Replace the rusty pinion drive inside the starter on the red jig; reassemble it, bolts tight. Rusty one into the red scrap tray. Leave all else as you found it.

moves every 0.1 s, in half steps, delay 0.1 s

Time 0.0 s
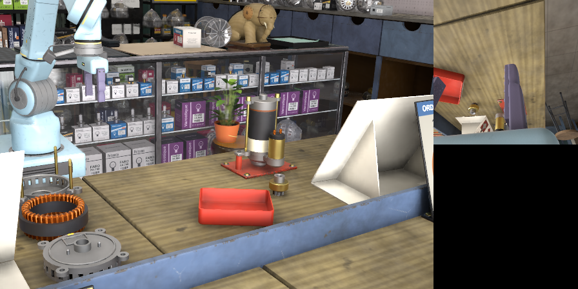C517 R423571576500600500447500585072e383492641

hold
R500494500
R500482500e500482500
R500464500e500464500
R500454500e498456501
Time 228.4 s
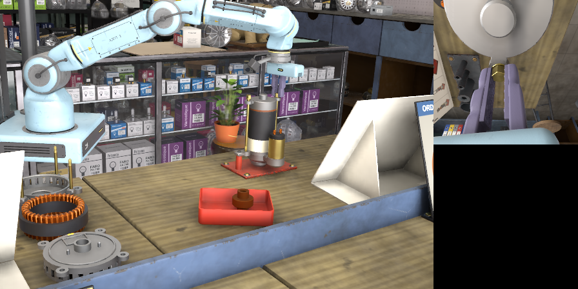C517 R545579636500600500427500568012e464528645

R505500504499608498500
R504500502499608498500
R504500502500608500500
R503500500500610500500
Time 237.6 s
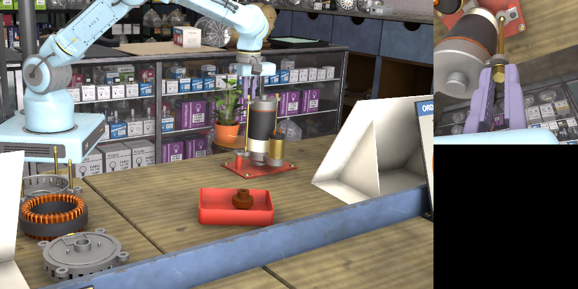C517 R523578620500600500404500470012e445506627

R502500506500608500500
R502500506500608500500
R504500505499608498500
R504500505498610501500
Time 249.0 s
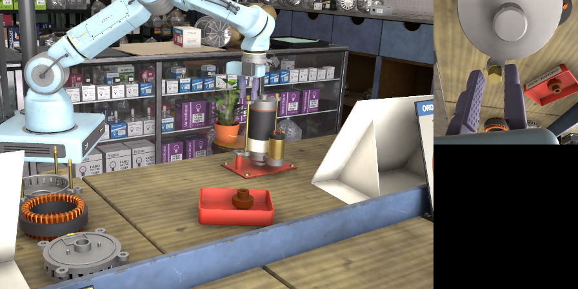C517 R527579619500600500591500459024e455512654

R500500510500388500500
R497500510501390502500
R496500508500390500500
R493500508500392500500
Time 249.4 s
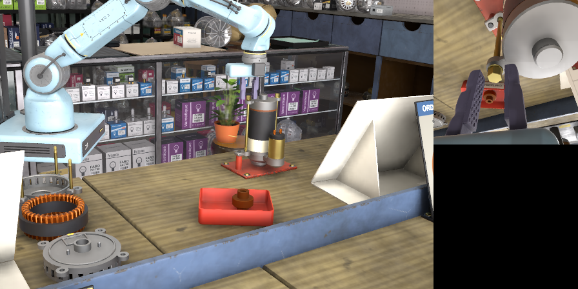C517 R527579621500600500591500541024e453509649

R491500507500390500500
R492500506500390500500
R489500506500390500500
R488500501500388500500
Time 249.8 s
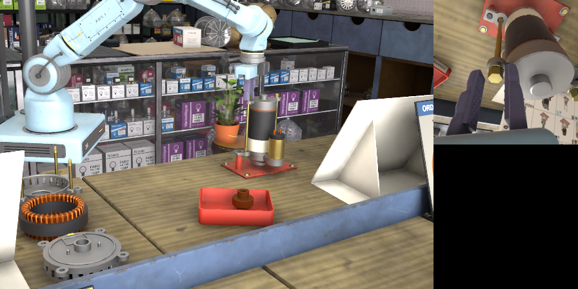C517 R526579623500600500541500591024e450506644

R489500499500390500500
R489500496500390500500
R492500496500390500500
R492500493501388502500
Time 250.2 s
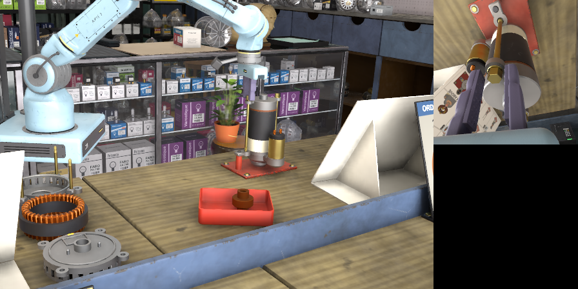C517 R523579623500600500460500592024e447504637

R494500492501390502500
R495500491500394500500
R498502491500400500500
R504500492500424500500
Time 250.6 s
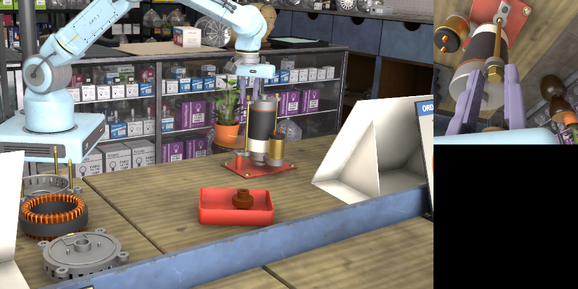C517 R522579621500600500403500523024e445504631

R509500495500454500500
R507500499500478500500
R500500500502494499500
R500500500
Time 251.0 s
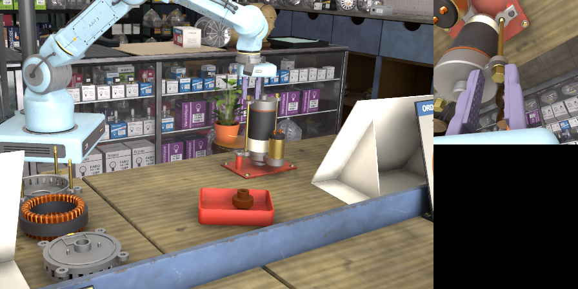C517 R523579620500600500401500484024e445505628

R500500500500500500500
hold
R500500500500500500476
R501500502
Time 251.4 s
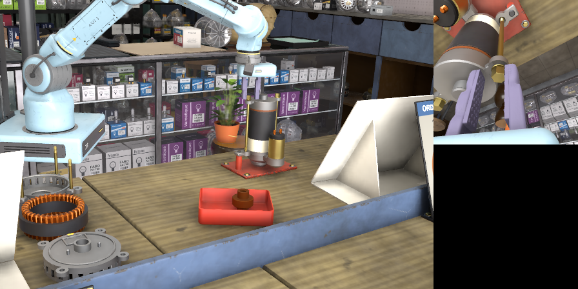C517 R523579620500600500402500482024e445505628

R501500502500504500500
R501500502500516500500
R501500502500534500500
R501500504500562500500
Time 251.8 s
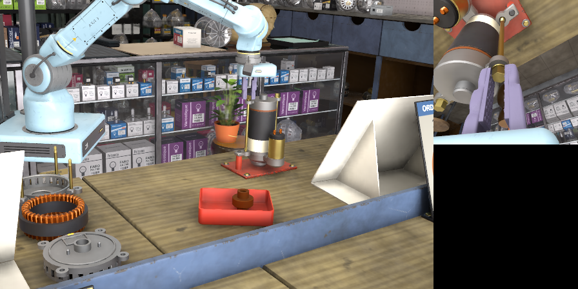C517 R523579620500600500401500487012e445505628

R501500504500586500500
R501500504500600500500
R504500505500608500500
R504500505498608501500
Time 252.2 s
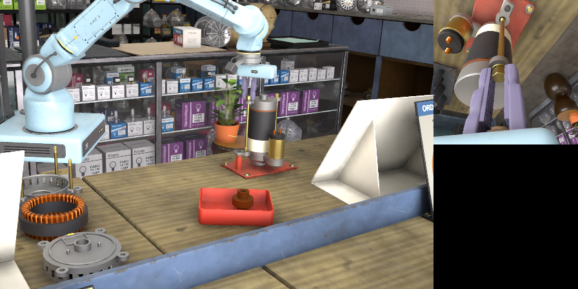C517 R523579621500600500407500536012e446504632

R504500502498610501500
R504500502500608500500
R506500501500608500500
R504500499498610501500
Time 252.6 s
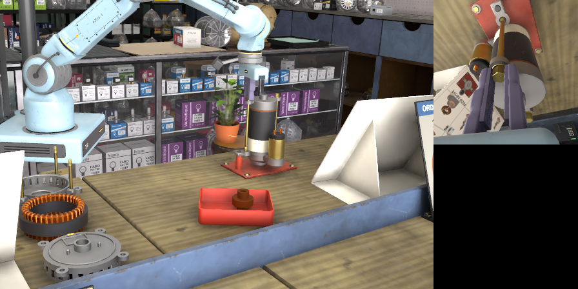C517 R524579622500600500472500596012e448505638

R504500499498608501500
R503500498498610501500
R505500496500610500500
R502500496500610500500
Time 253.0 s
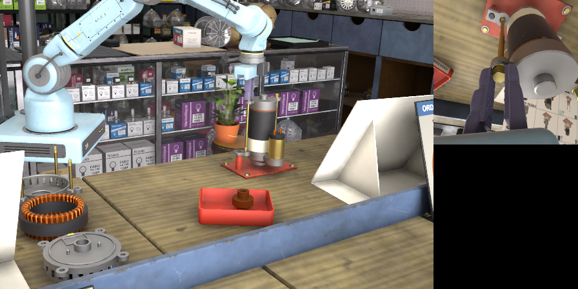C517 R525579622500600500552500586012e450506644

R502500496498610501500e514512535
R502500496498610501500
R499500496499608498500
R499500496499610498500
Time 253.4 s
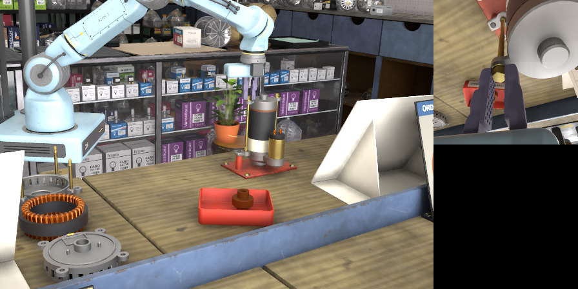C517 R526579621500600500598500521012e453509651

R499500496500610500500
R498500497500610500500
R498500497500610500500
R496500498500610500500
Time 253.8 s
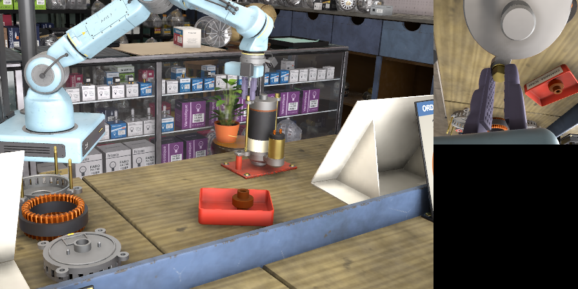C517 R525579619500600500581500442012e455511657

R496498498499608498500
R497498500499604498500
R497498500499596498500
R498498501499574498500
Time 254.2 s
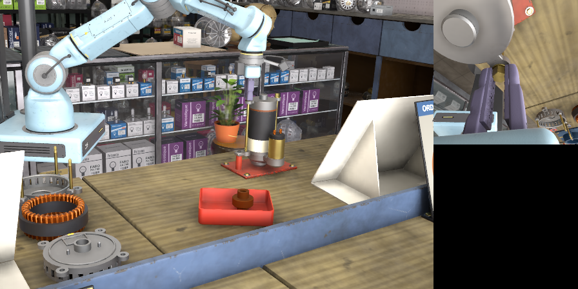C517 R524579619500600500514500401012e458515663

R500498500499546498500
R501498502500522500500
hold
R503498500
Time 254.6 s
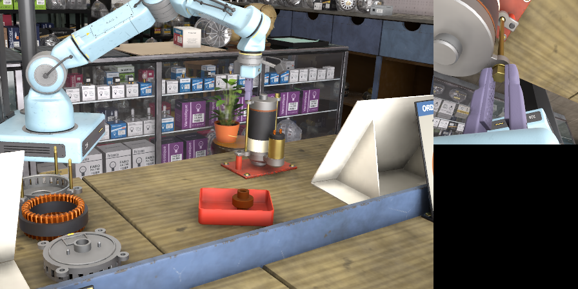C517 R524579619500600500474500403012e459518666

hold
R502498499500498500512
R502498496
R501500494500496500500
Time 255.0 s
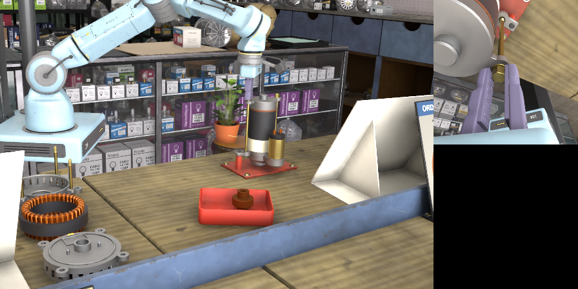C517 R524579619500600500474500403019e459518666

R499502493500484500500
R501500494500466500500
R505500496500436500500
R507500499500412500500
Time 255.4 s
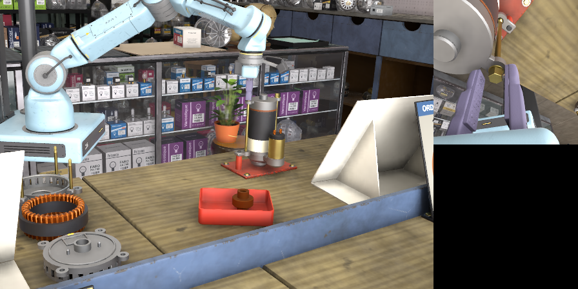C517 R524579618500600500493500400024e459517664

R510500503500398500500
R509500505501392502500
R509500505501390502500
R506500505500388500500
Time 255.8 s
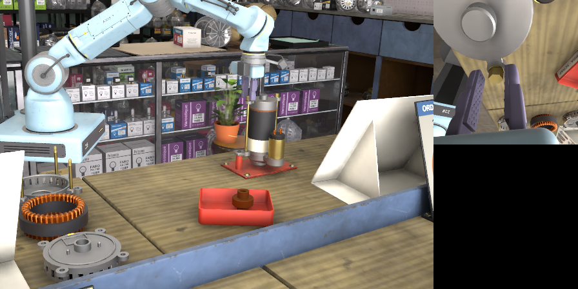C517 R526579619500600500565500424024e457513658

R505500509500390500500
R503500510500390500500
R501502512501390502500
R499500511501388502500
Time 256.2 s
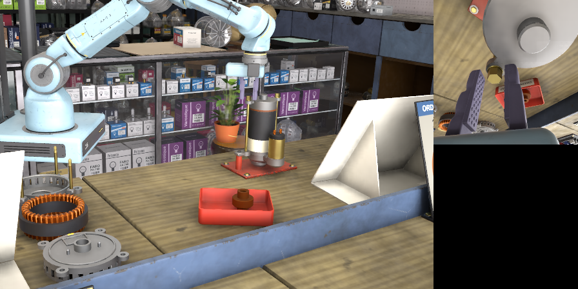C517 R527579620500600500600500497024e454510652

R497500510500390500500
R495500509500388500500e488488484
R493500508500388500500
R492500506500390500500
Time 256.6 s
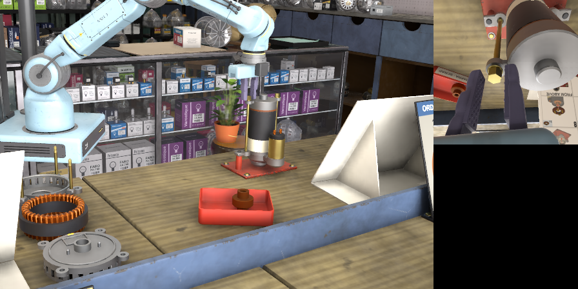C517 R526579622500600500569500573024e452508647

R490500503500390500500
R487500503500388500500
R488500501500390500500
R489500499500390500500
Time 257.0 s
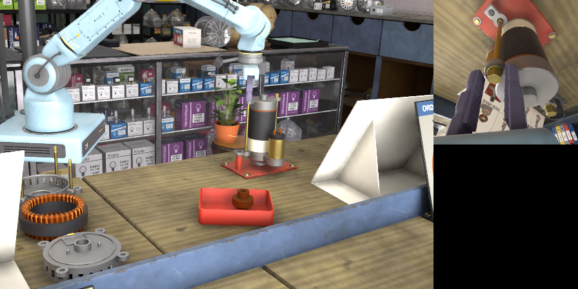C517 R524579623500600500492500600024e449505642

R491498495500390500500
R491500495500388500500
R492502493501390502500
R494500492500394500500
